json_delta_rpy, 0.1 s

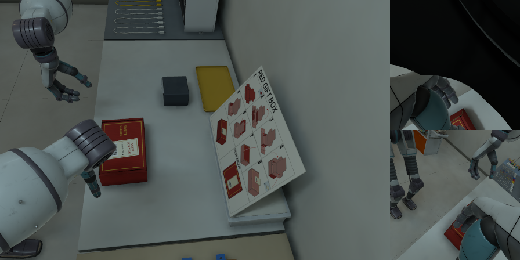R 593 -264 220, 4 -17 -98, -28 95 -17, 86, tips 22 4 153, 30 110 154, 6 111 155. L 518 98 219, 69 3 -72, 72 2 69, 49, tips 21 -23 153, 30 -93 154, 6 -93 154. Base. Camera 768 -699 953, 14 62 -77, 99 -13 8

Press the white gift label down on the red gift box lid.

{"right": {"position": {"x": 4.5, "y": 15.2, "z": -11.7}, "rotation": {"roll": 0.1, "pitch": 0.0, "yaw": 0.2}, "grip": 0.59, "thumb": {"thumb_x": 0.0, "thumb_y": 3.6, "thumb_z": 0.0}, "index": {"index_x": 0.0, "index_y": -1.1, "index_z": 0.0}, "middle": {"middle_x": 0.0, "middle_y": -3.5, "middle_z": 0.0}}}
